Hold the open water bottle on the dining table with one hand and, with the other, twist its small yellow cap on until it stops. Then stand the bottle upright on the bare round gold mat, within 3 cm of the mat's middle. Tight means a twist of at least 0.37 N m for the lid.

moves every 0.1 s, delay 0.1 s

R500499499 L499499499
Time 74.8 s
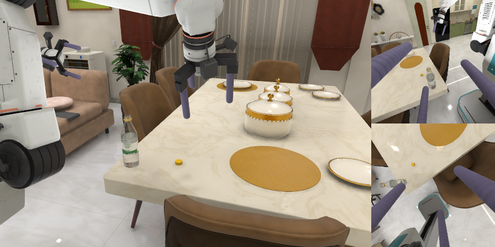C522 R512553412509590542599497485116e410484398 L392544508582510443444491418116e267519480

R500498499 L500497499
R499494499e500495501 L500493499e502495501
R499488499e500488501 L500488498e501489501
R499483499e501483502 L499483498e501484502
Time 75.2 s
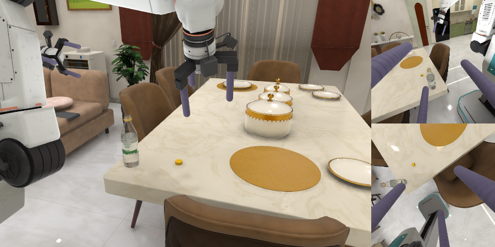C522 R512551412509590542599497485116e410483398 L392542508582510443444490418116e267518479

R499479499e501481501 L499479499e501481501
R500475499e500480500 L499475499e502479500
R500476499e500480500 L500476499e502480501
R499477498e501480501 L500477499e501481501
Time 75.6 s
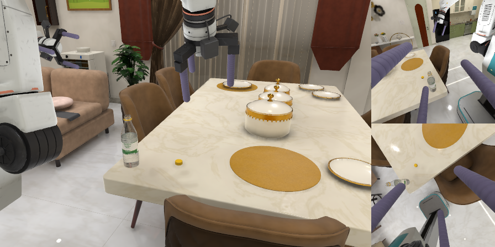C522 R512541412509590542599497485116e409475397 L391532508582510443444490418116e267510479

R499478499e501480501 L500479499e501481501
R500479499e501480501 L499479499e501480501
R500481499e501480501 L499481498e501481501
R500480499e501480501 L500480498e501481501
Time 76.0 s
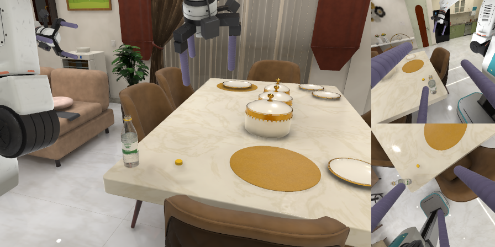C522 R512532412509590542599497485116e409465397 L392523508582510443444490418116e267501479

R499479499e501480501 L500479499e502481501
R499480499e501480502 L499480499e502481501
R499480499e501480502 L499480499e501481501
R500479499e501480501 L499479499e501481502
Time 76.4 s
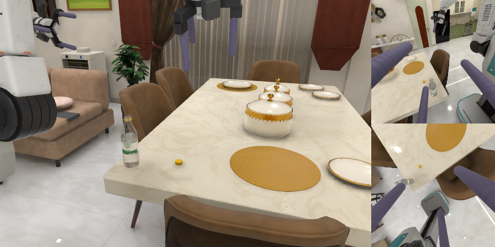C522 R512523412509590542599497485116e409456397 L392514508582510443444490418116e267492479

R500479499e501480501 L500479499e502481501
R499479499e501481501 L500479498e502481501
R499480498e500481502 L500480498e501481501
R500480498e501480502 L499479499e501481501
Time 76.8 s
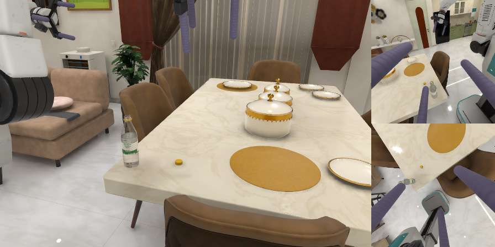C522 R512514412509590542599497485116e409448397 L392505508582510443444490418116e267483479

R500480499e501480501 L499480499e501481502
R499480499e501480501 L499480499e502481502
R499483499e501480503 L500482499e502481502
R499487499e502483504 L500487499e502484503
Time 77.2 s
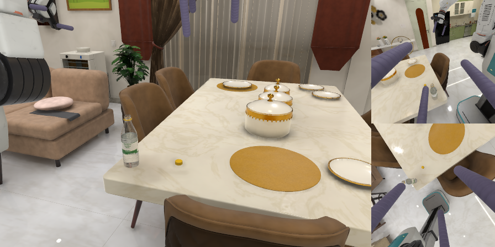C522 R512505412509590542599497485116e409438397 L392496508582510443444490418116e267474479

R500493499e501490503 L499493498e501491502
L499497499
hold
hold
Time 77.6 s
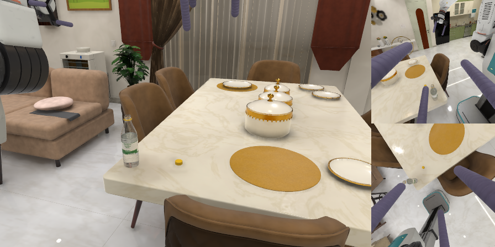C522 R512503412509590542599497485116e410433398 L392494508582510443444490418116e267469480

hold
R497510507499495498460e501505520 L503513496501498500500
R495522517497490496460e501512540 L506529494501497501500
R494532526495485494460e500515544 L509542494501495502500
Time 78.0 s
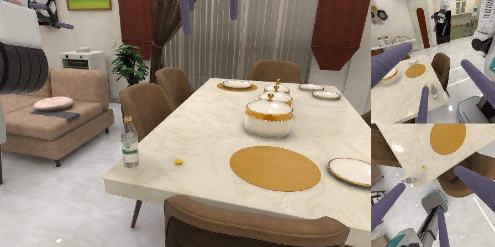C522 R511506414509591541599495491115e410434401 L393498507583511445445491417116e267469480

R493538530494481493460e499514536 L511550493502493502500
R492541530493479493476e498513529 L512554490503493502500
R492541529493478493500e498510520 L512554489503492503500
R492541529494477493500e500506512 L512555489503492503500
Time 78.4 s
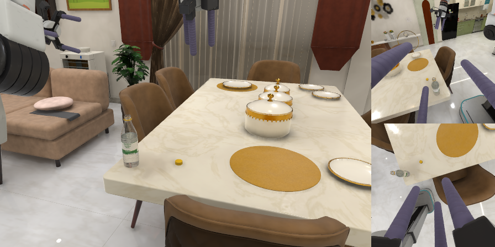C522 R508524428507594534597485521056e409441417 L398521504587515453454492412116e268472482

R492542530494477493500e503504509 L511557490502492503500
R492542532494477493500 L512557491502492503500
R492541532494476494500 L512556492503492503500
R492542532494476495500 L512556491503492503500
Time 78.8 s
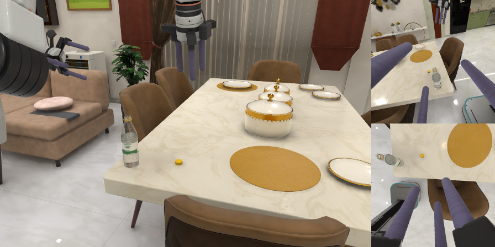C522 R505543442506596527580480556056e410443423 L404547500591520464465493407116e270479488

R493542531494477495500 L512556491502492503500
R493539529495478496500 L511553491502492503500
R493536528496479496500e515508512 L510550491503492502500
R493535527496480497500e517507509 L510548492503492502500e504543514
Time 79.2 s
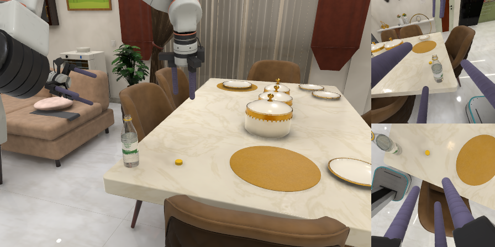C522 R502562457504598519554482582056e414449432 L409572496594525476476496403116e273494496

R493534526496480497500 L509546493502493502500e512536512
R494534526496480497500 L511545493502493502500e517533511
R494533526496481498500 L513544494502493502500
R494532525496481499500 L514543495502494502500
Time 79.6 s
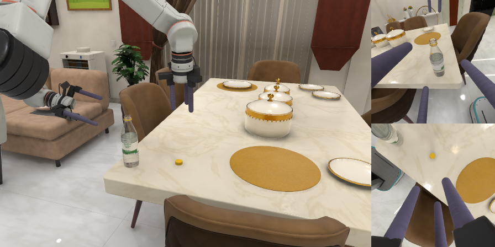C522 R499578469503599513525487596056e420455439 L414593493595528486486498401116e277511501

R493534526496480499500 L519543495502494502500e518547505
R493539528496478499500 L526544495502494501500e530542505
R494544526496476499500 L529538496501496501500e534536503
R495548523496476499500 L528529498e531527501
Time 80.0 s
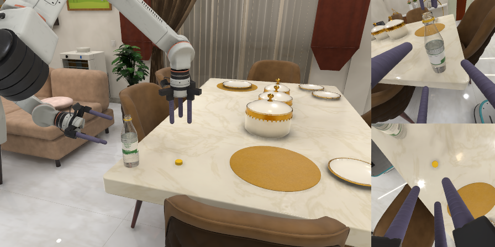C522 R496595481501600506492494600056e425465449 L424613491595531494494500400116e285531504

R495550518496480500500 L519516500e522516500
R496552513497485500500 L507505500
R497548507499491500500e514537516
R498539502e510531512
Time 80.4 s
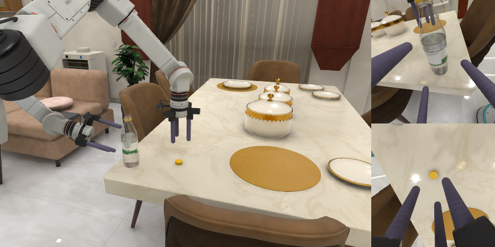C522 R494619489499600499465500594056e431482458 L431620491595531495495500400116e294538504

R500523500
R500508499
L500498499
hold
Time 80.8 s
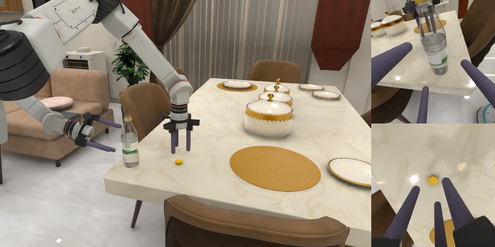C522 R494628489499600500464500593056e435490462 L431620491595531495495500400116e294538504

hold
hold
hold
hold
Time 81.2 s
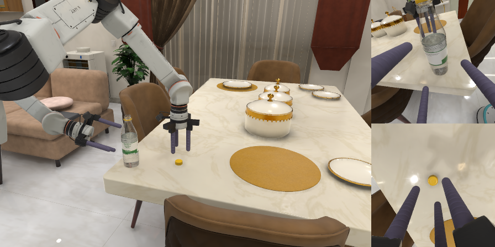C522 R494627489499600500464500593056e434490461 L431620491595531495495500400116e294538504

R499498499 L499498498
hold
R499498499
hold
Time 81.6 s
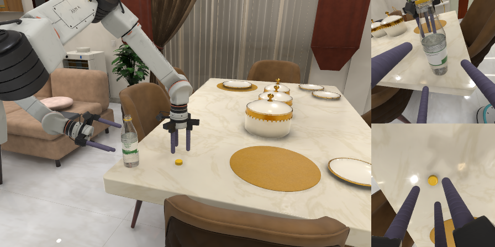C522 R494627489499600500464500593056e434490461 L431619491595531495495500400116e294538504

hold
R499500499 L501500499
R499507499 L511504498
R499515499 L522508497
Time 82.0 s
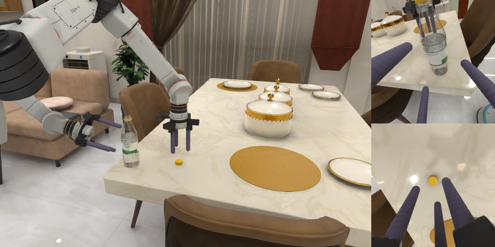C522 R494628489500600500464500593056e434490461 L431620491595531495495500400116e294538504

R499521500 L531510497
R499523500500500499500 L534510498
R500519499 L530507497500499499500
R499513499 L524503498
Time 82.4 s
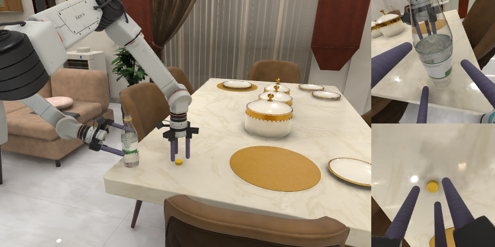C522 R493637489500600499464500593056e437496463 L445625490595531495495500400116e306544503

R499509499 L517501498
R499505499 L511499498
R499502499 L505499499
hold
